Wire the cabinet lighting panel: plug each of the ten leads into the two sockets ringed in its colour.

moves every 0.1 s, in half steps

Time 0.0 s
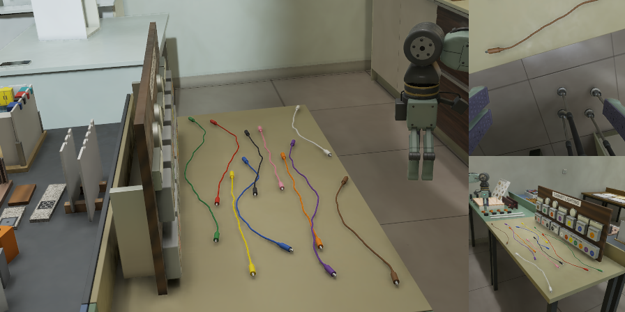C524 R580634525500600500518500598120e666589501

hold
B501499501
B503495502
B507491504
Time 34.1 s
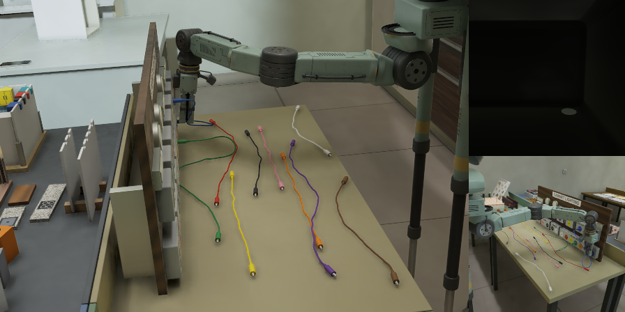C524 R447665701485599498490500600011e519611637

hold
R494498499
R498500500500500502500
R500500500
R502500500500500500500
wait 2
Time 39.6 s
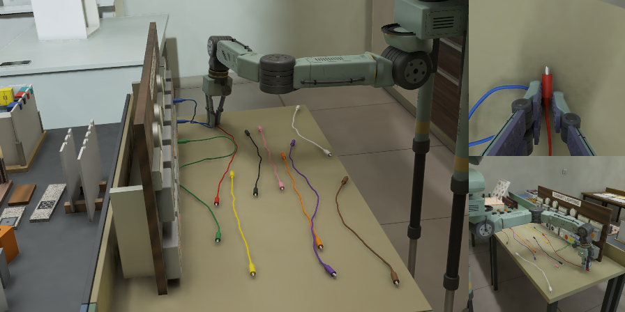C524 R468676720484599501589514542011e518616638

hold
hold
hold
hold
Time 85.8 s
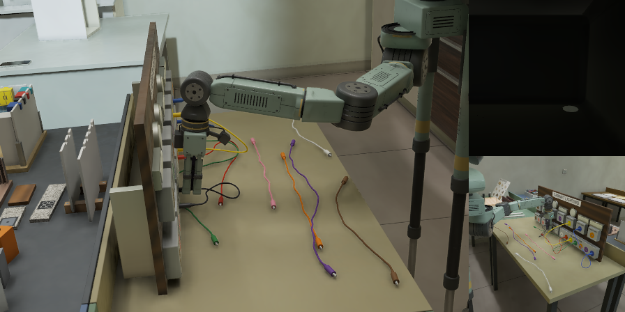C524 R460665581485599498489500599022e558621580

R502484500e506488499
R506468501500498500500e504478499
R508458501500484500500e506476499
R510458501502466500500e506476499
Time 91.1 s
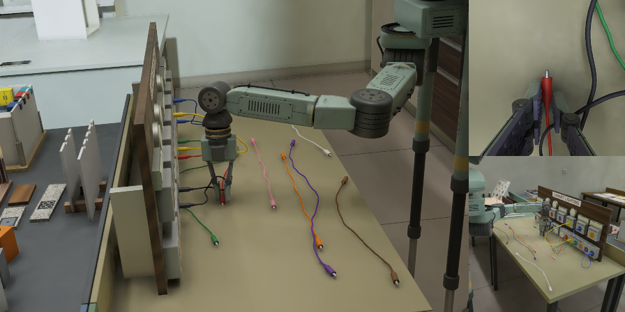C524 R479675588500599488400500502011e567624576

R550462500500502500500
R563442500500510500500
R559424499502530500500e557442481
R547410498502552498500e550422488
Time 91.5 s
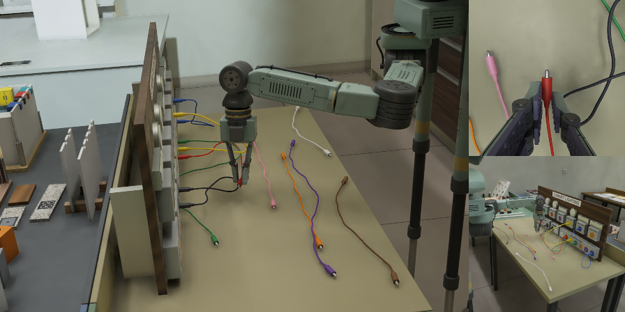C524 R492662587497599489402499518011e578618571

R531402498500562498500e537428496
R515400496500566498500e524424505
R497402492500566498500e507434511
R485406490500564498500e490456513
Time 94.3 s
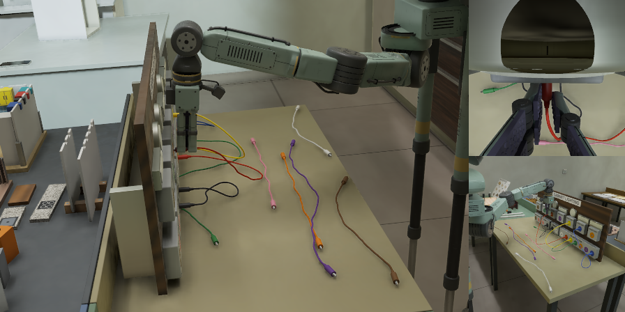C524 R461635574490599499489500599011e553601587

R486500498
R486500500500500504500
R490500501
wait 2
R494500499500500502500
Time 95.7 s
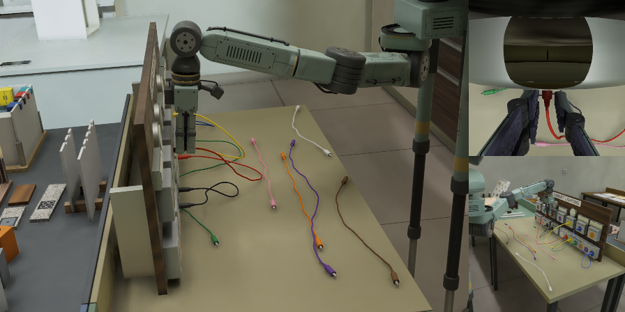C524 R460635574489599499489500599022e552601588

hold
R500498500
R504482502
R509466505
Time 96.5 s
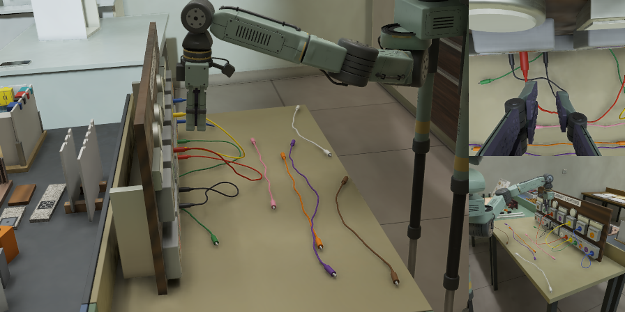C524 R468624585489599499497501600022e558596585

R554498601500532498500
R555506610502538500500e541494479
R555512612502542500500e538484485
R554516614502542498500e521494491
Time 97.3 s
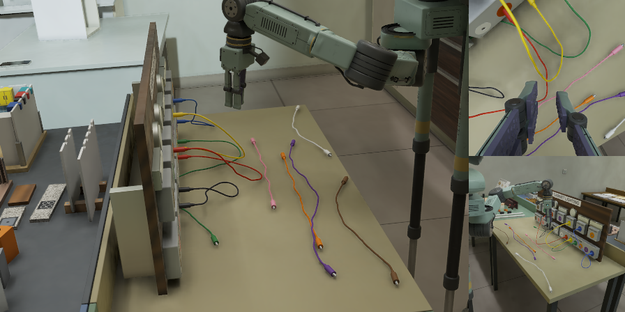C524 R491630634490599505555501583022e567597579

R552522617502544498500e472512511
R548522615502544498500e464510518
R550524617502544498500e457510523
R548524613502542500500e452510528
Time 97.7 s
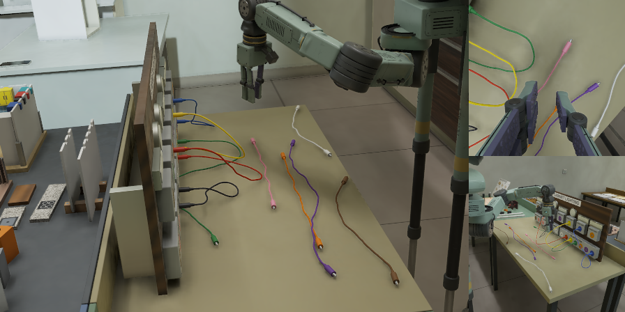C524 R502635659493599508579501561022e559598583

R548524613502542500500e445508536
R548524613502542498500e440506543
R548526613502542498500e435508552
R548526613502542498500e434506560
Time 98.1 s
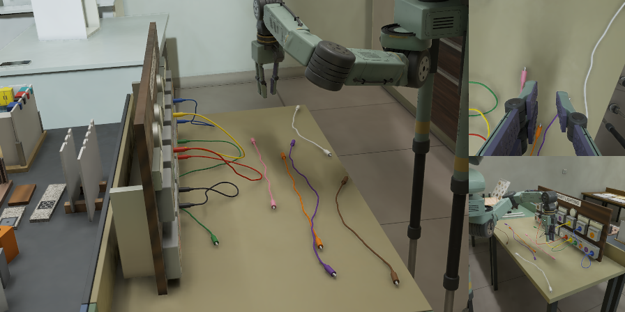C524 R513641684496599510595501533022e546600593

R549526611502542498500e435502569
R548528613502542500500e434504578
R547528613502542500500e435508587
R547530611502540500500e440508593
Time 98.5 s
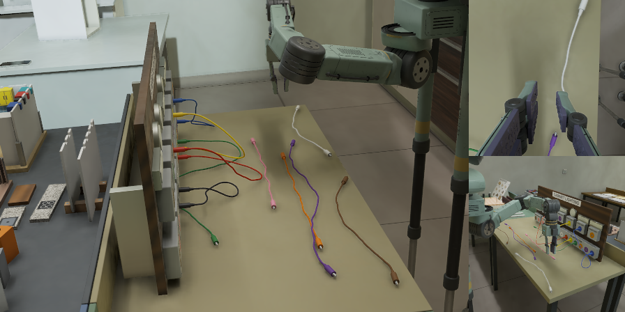C524 R524647709500599511600500501022e532600610

R547534611502540500500e445510600
R547536609502538498500e449526606
R542538600502530498500e457534602
R538542587502522500513
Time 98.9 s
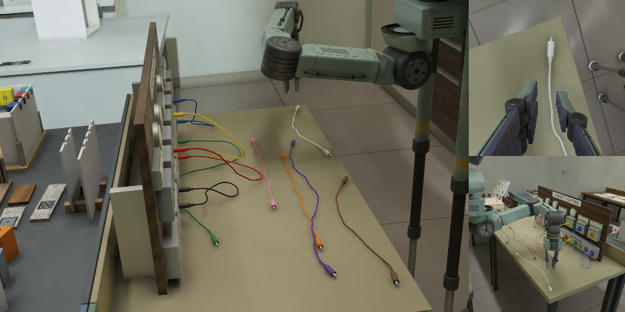C524 R533654729503599511597499477022e520604634

R526546564502512502500
R517546544
R507538523502500500500
R503528508
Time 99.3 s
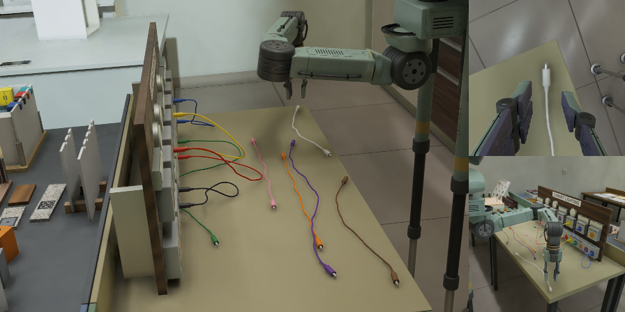C524 R537664740503599511596500472035e517609645

R500516500
hold
hold
hold
R498516500500500500482
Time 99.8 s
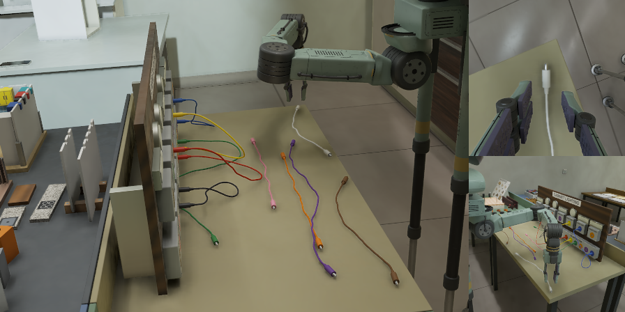C524 R537665740503599512596500472035e517610644

R498534502500498500500e498510498
R500540502
R500536500
R500528500
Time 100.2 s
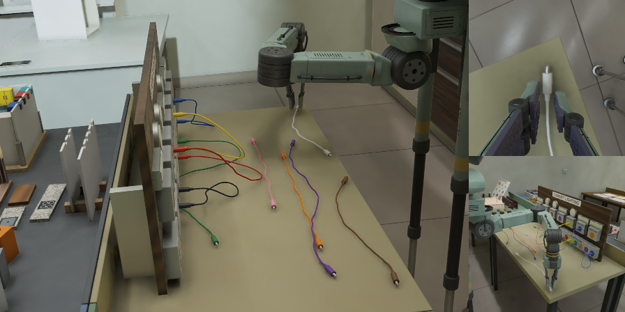C524 R537673740503599512596500473017e517613644

R500520500
R500512500
hold
R500502500500500500483
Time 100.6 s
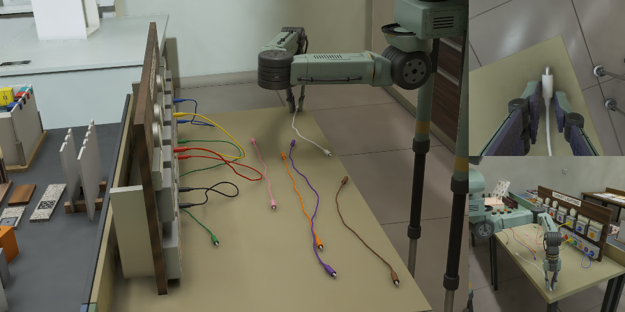C524 R537676740503599512596500473017e517615644

hold
hold
hold
hold
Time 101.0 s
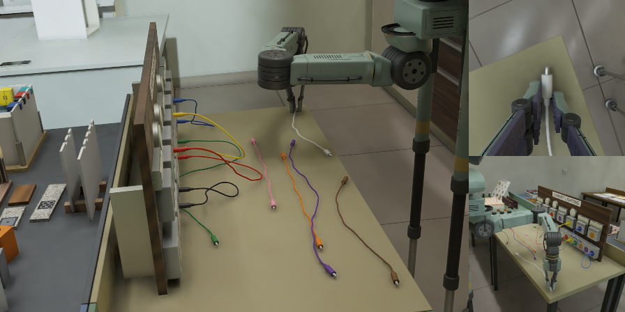C524 R537676740503599512596501473012e517615644

hold
hold
hold
hold
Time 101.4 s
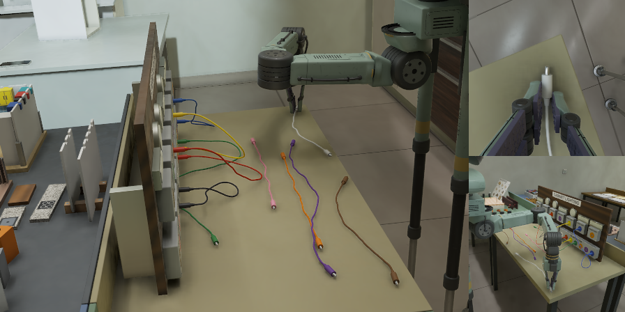C524 R537676740503599512596501473011e517615644

hold
R499484496
R495466489500498498500
R486448470500494498500e508474465
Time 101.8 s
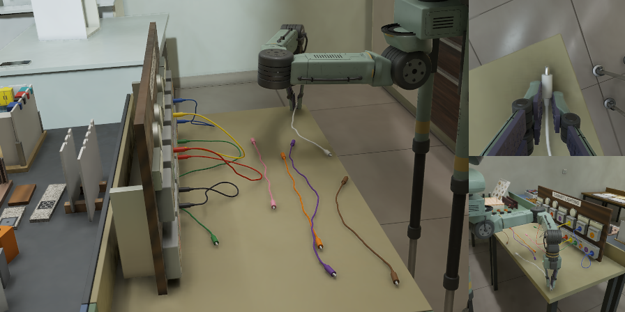C524 R536672739503599512596500473011e517614643

R476440451500490500500e515468447
R464436429498480500500e523466428
R455434412498468500500e533466411
R452440403500460500500e540476402
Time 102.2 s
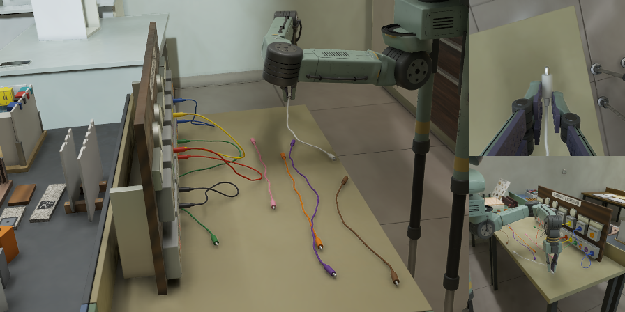C524 R529658724501599512599500488011e522606627

R450446399500456500500e548476403
R448452397498456500500e554476408
R449454395498456500500e557482416
R447456393498456500500e560484421
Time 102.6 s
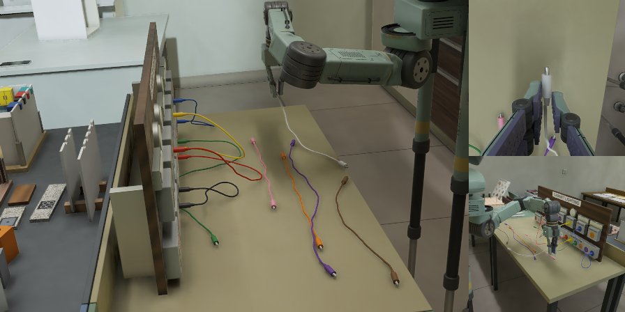C524 R518647702497599512598500522011e534602606

R447462395498456500500e559488433
R445464394498454500500e560488437
R445464392498456500500e559488445
R445468390500456500500e556488455
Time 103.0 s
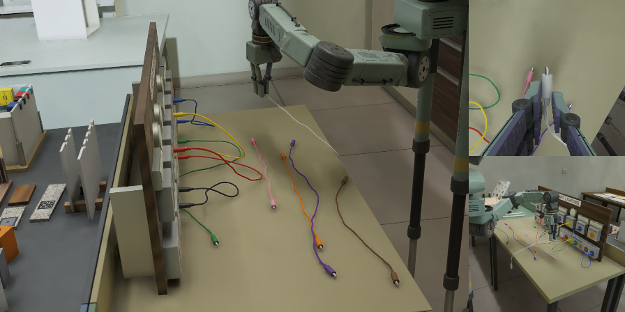C524 R506639678494599510585500553011e547600592

R447474393500456500500e551492460
R445476388498454500500e549490466
R447482393498456500500e539492475
R445488392498458502500e535496478
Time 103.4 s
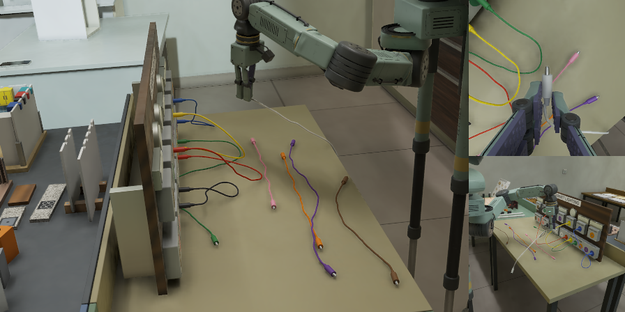C524 R495633654491599508562499578011e558598584

R443494390498458502500e528496483
R445504388498456500500e524498487
R447516391498456500500e517502490
R447532393498456502500e509512491
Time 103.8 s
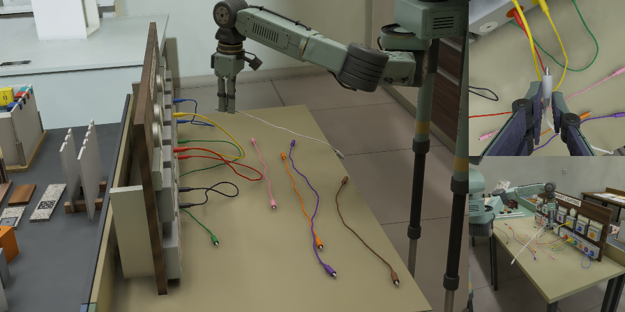C524 R483634629490599504533499594011e563598581

R448544399498456502500e503520492
R451560407500458502500e497528494
R452574413500460502500e495530495
R457578426498468502500
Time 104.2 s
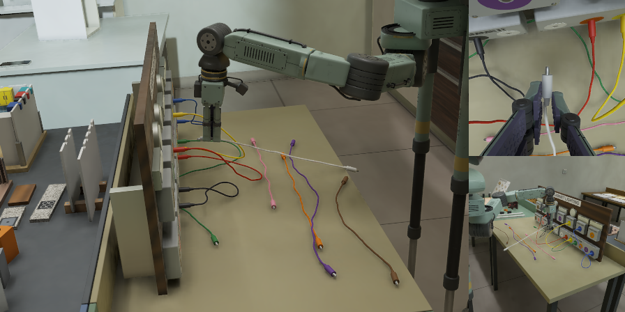C524 R472646607489599501501499600011e563604580

R463576441498478502500
R469570458498486502500
R475562473
R481544488
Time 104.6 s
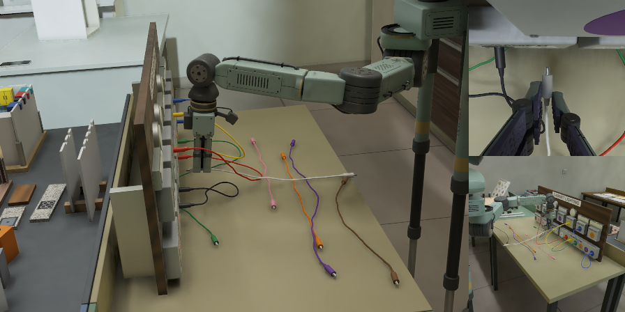C524 R466661597489599499489500599011e560612580

R487528494e494508503
R492514499500500500500
hold
hold
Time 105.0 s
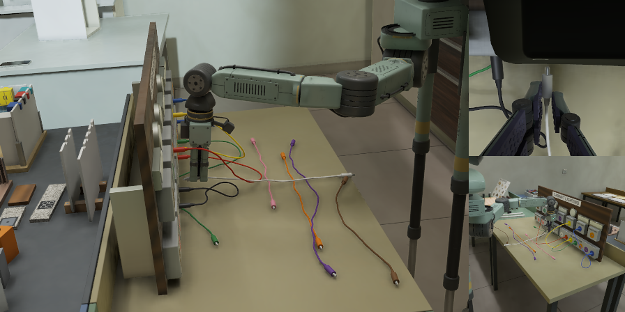C524 R464665596489599499489500599011e559613580

hold
R494498499
R488498499500498500500
R488498501
R490500501
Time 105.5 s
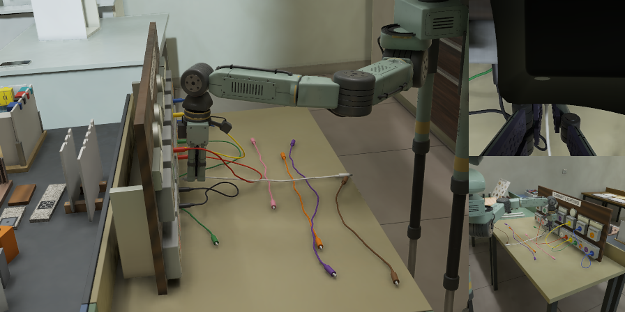C524 R462665596489599499488500599011e557613581

R492500499
R492500499
R492500499
R490500501500500502500
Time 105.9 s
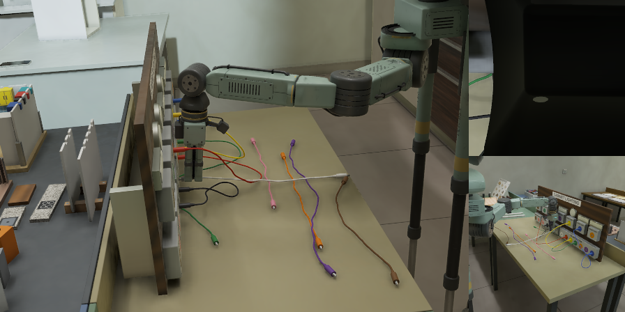C524 R460665596489599499488500599011e556613582

R488500501499500506500
R488498501499500508500
R486498500499500508500
R484498500499500510500
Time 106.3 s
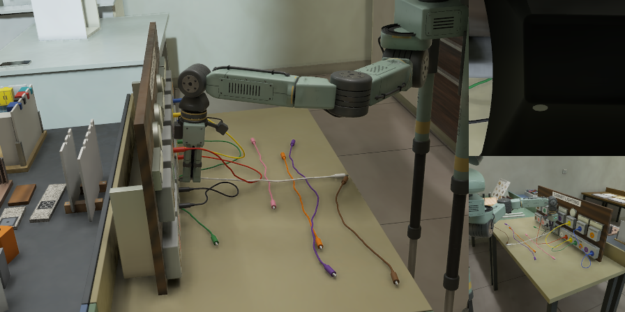C524 R459665596487599498488500599011e556614582

R486496500
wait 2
R494496499500500504500
R496498500500500502500
R500498500
R502500500500500500500
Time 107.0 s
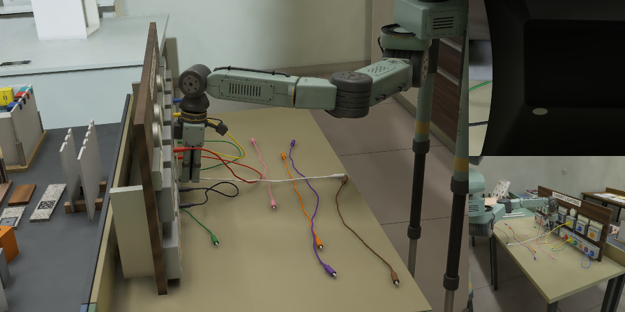C524 R459665596485599498488500599011e556614582

hold
hold
R502500500500500500511
hold
hold
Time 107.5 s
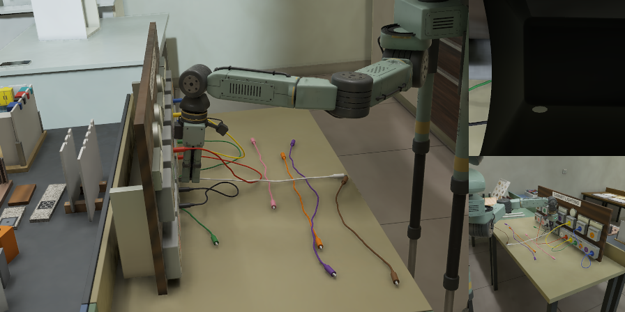C524 R459665596485599498488500599016e557614582

hold
hold
hold
R500490500
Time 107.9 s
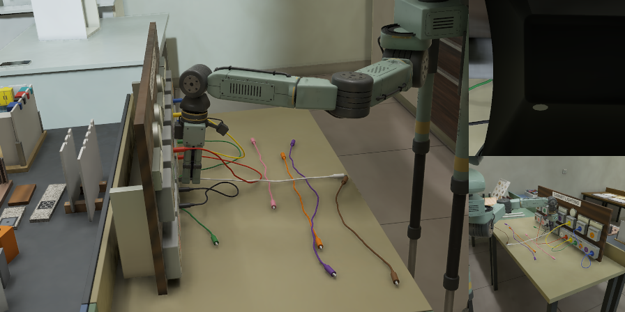C524 R459665596485599498488500599022e557614582

R504474500
R508454501500506500500e504470500
R510432501500516500500
R512418503500530500500
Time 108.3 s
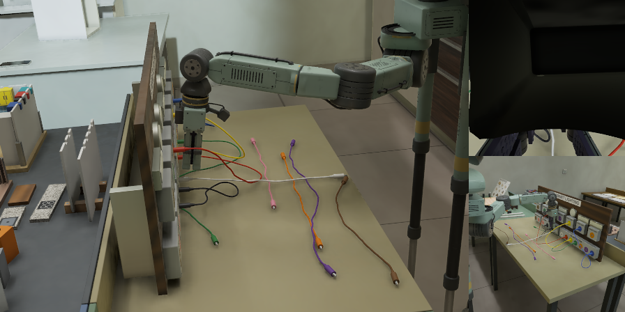C524 R461653596485599499496500600022e558609582

R516414504500548500500
R518416504500560498500e507464505
R522422505500564498500
R527424507500566500500
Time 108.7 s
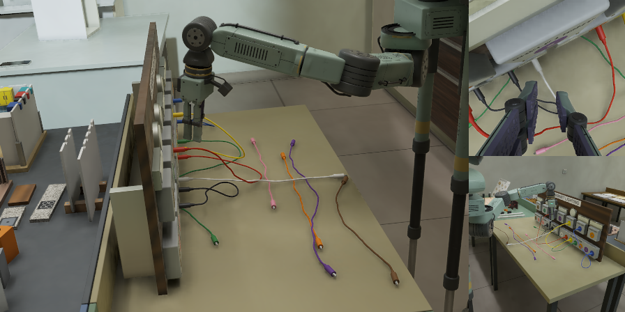C524 R465635597486599506541500591022e559602583

R535432506500564500500
R547440508500564498500e519478496
R557450511498566498500e529476492
R567462512498564500500e542470485
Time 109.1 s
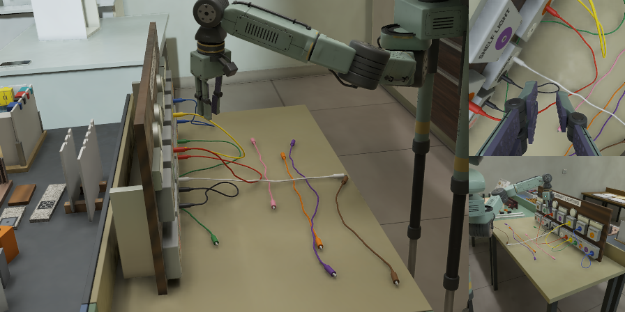C524 R476622599491599511580501560022e563597581

R575476513500564498500e551480480
R577490514500566498500e553486480
R577504514500566498500e557490481
R577512514500564498500e553500480
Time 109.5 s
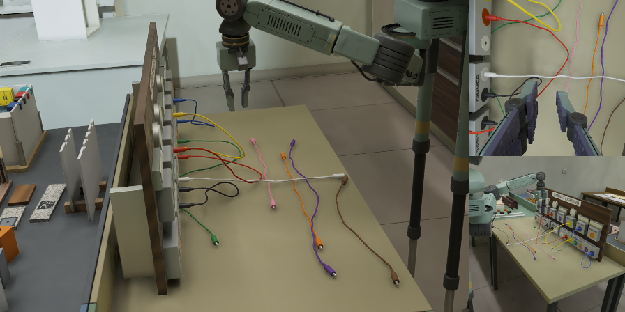C524 R493621602497599513599501515022e576593577

R577518512500564498500e557498483
R575528511500564498500e557502483
R573534511500564498500e560500485
R571540509500566498500e556504487
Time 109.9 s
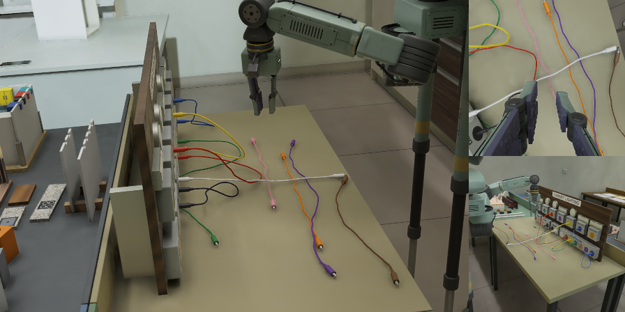C524 R510627605504599512594500466022e589593573

R569542509500566498500e554502491
R565544508500564500500e550512490
R564548508500564500500e550516490
R562552508500566498500e547514492
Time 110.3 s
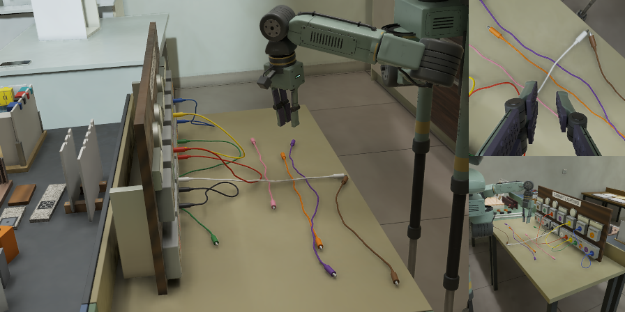C524 R525637607509599508566500425022e601595571

R560552507500566498500e547502498
R560554507500564500500e551506498
R558554505500564500500e545528494
R554556505500560500500e537546491
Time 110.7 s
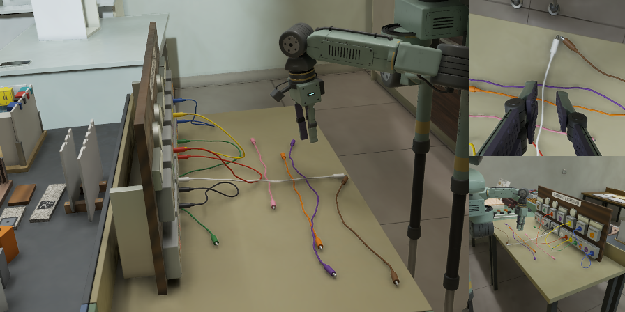C524 R538649608512599502522500402022e611598570

R554562505500552500500e541552491
R548558506500536500513e539546495
R540554505500522498500e532534498
R528544503500510498500
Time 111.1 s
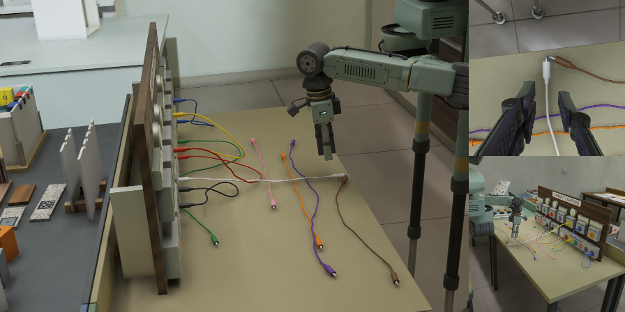C524 R547662609512599499498500400031e619608569

R518534502
R508520501
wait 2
R500500500
hold
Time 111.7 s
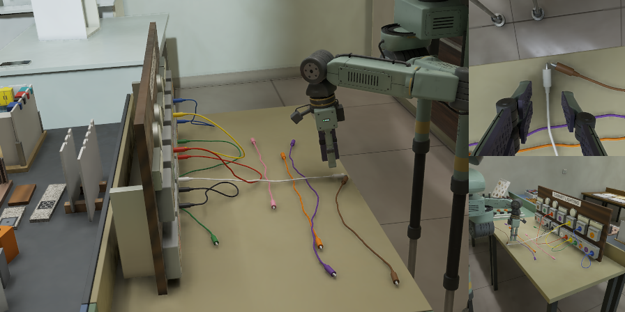C524 R549665609512599499497500400035e622611569

R500510500500498500482
R502526498500496500500
R502536498502494500500
R502538498e510516499
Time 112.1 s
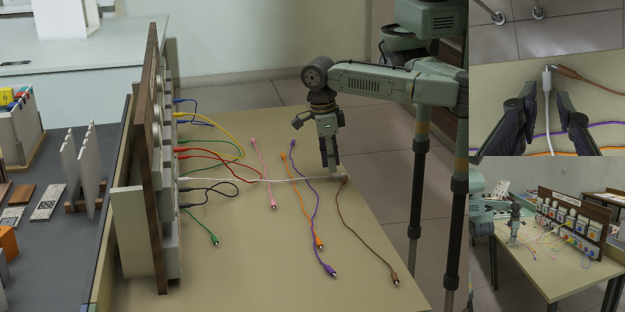C524 R549670609512599500500500400020e622614569

R502534500500496502500
R500524500
R500514500
R500506500
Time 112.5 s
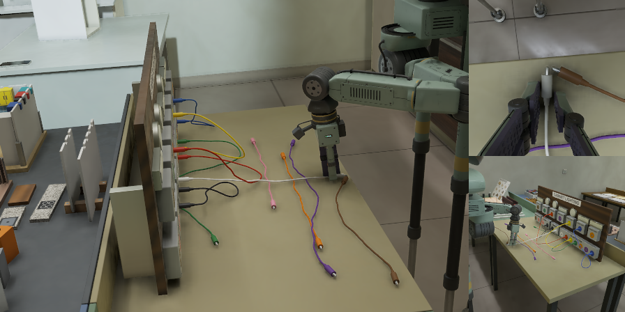C524 R549676609512599501502500400017e623617569

hold
R500502500500500500483
hold
hold
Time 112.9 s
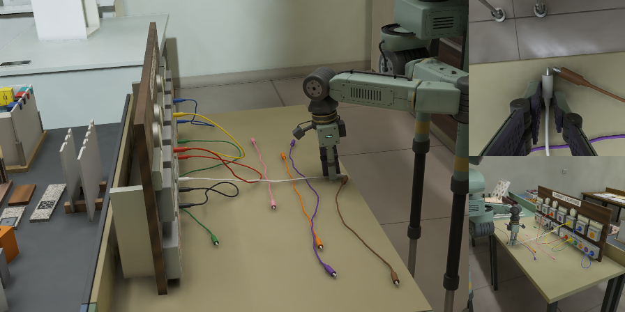C524 R549676609511599501502501400012e624617569

hold
hold
hold
hold
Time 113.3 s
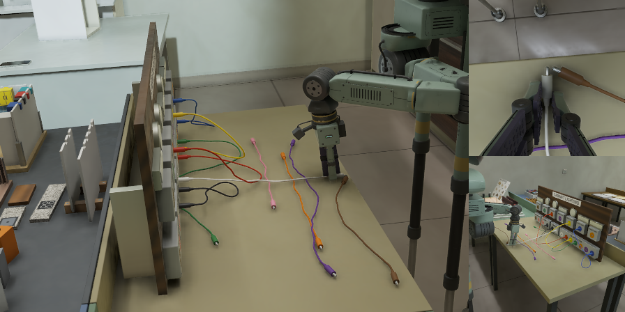C524 R549676609511599501502501400011e623617569

hold
hold
hold
R494484499
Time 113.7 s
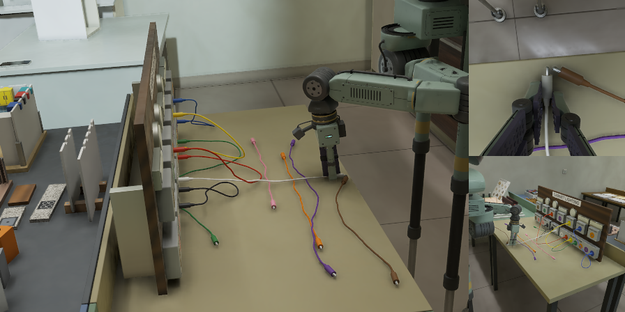C524 R549676609511599501502501400011e623617569

R484468498498498500500
R462454495500486498500
R444446495500470498500e446464495
R436450496500454500500e446458499
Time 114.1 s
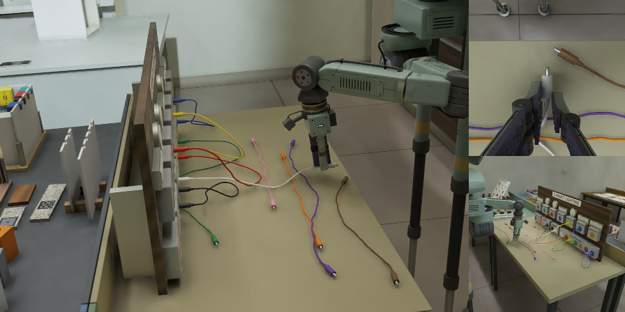C524 R542666608512599502514500401011e615611568

R436458498500440502500e449460504
R432460498500432502500
R434462498500432500500
R436464500500434500500e457464509
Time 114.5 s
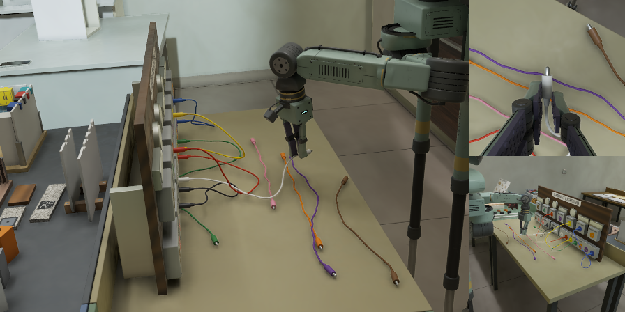C524 R527657608510599507558500419011e604604569

R433464502500432502500e460460511
R433464502498432502500e458462513
R435464502498434500500e458466515
R435462504500432500500e460464517
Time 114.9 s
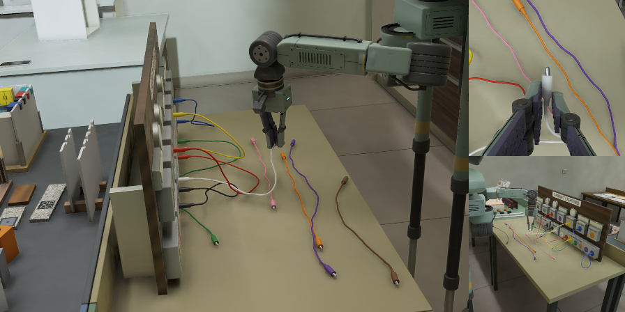C524 R514650608506599510588500452011e594595572

R435462506500432502500
R435462506500432502500e454490512
R437464508500432500500
R434464510500432500500e452494516
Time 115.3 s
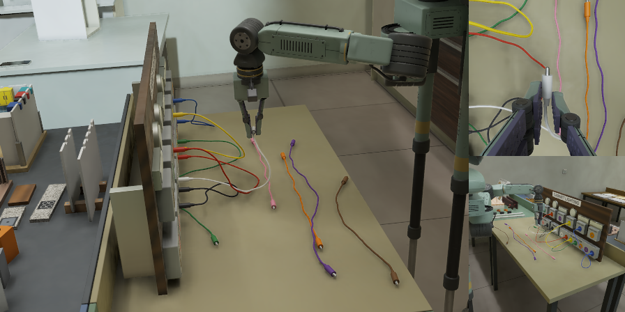C524 R498641610499599512600499509011e584591575

R434462510498432502500e449496518
R432466512500432502500
R434474514500432500500e445496523
R432486516500432500500e442500525
